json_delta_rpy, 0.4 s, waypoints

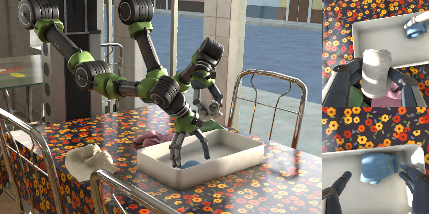R 794 -5 845, 29 0 -96, 6 -100 2, 109, tips 0 -64 145, 12 63 147, -12 62 146. L 637 199 936, 47 0 -88, -16 -98 -8, 20, tips 0 18 145, 12 -18 146, -12 -19 147. Base. Camera 1882 -880 1391, -79 55 -26, 57 82 2

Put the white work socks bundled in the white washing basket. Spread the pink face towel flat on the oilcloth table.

{"right": {"position": {"x": -12.0, "y": -3.8, "z": 40.9}, "rotation": {"roll": -0.3, "pitch": -2.1, "yaw": 0.0}, "thumb": {"thumb_x": 0.0, "thumb_y": -0.3, "thumb_z": -0.1}, "index": {"index_x": 0.0, "index_y": 0.4, "index_z": -0.1}, "middle": {"middle_x": 0.0, "middle_y": 0.4, "middle_z": -0.1}}, "left": {"position": {"x": 0.0, "y": -0.3, "z": 0.2}, "grip": 0.14, "thumb": {"thumb_x": 0.0, "thumb_y": -0.7, "thumb_z": -0.1}, "index": {"index_x": 0.0, "index_y": 1.0, "index_z": 0.2}, "middle": {"middle_x": 0.0, "middle_y": 0.5, "middle_z": -0.1}}, "base": {"forward": 0.1, "left": 0.0, "turn_left": 0.0}}
